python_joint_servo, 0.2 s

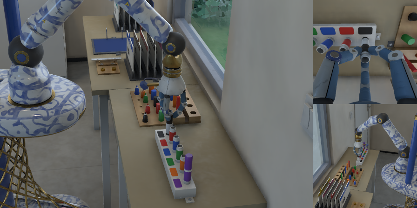R joints -11 35 -12 97 9 50 -87, 545 18 104, -1 0 -100, 13 99 0, 15, tips 0 -15 146, 14 8 146, -13 8 146. Torso joints 510. Base. Camera 758 -1243 867, -18 85 -49, 98 22 3
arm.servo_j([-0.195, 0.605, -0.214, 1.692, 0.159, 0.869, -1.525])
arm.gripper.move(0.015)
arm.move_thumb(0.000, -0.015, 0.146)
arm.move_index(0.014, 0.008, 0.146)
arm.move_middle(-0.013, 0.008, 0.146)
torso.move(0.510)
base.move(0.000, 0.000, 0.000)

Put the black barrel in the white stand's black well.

arm.servo_j([-0.192, 0.619, -0.210, 1.696, 0.161, 0.850, -1.526])
arm.gripper.move(0.000)
arm.move_thumb(0.000, -0.001, 0.139)
arm.move_index(-0.003, -0.003, 0.135)
arm.move_middle(0.004, -0.002, 0.136)
